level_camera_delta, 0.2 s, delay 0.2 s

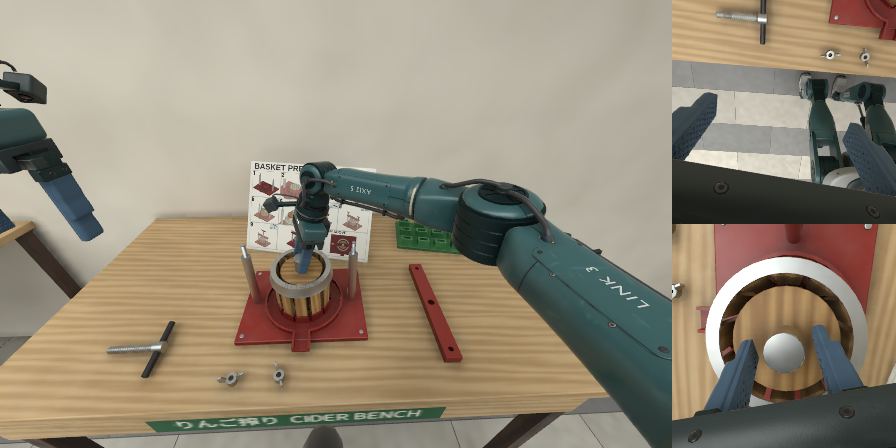R -84 393 430, -25 97 -8, -31 0 95, 48. L -340 158 232, 1 100 -1, 99 -1 -11, 110. Base. Head -2 34. Camera 549, 0 56 83, 100 0 0

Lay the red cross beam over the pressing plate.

R518457482500511500508 L500500500 B500500500 E500500
